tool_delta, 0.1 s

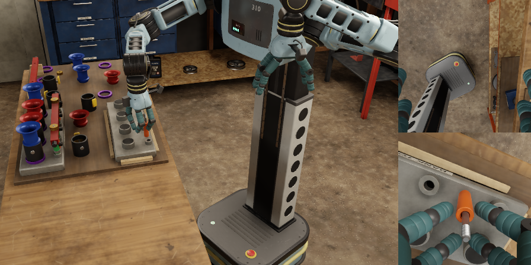R -186 764 1225, 1 100 0, 60 0 -80, 20, tips 19 -18 130, 19 18 130, -19 12 128, -19 -11 129. L 212 492 989, 0 100 0, -98 0 -18, 112, tips 19 66 131, 19 -66 131, -19 -66 131, -19 66 131. Base. Camera 1702, 0 54 84, 100 -1 0

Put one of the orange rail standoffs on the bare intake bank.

R501500485500500500508t500496500i500504501m500509502r500490502 L500500500500500500500 B500500500
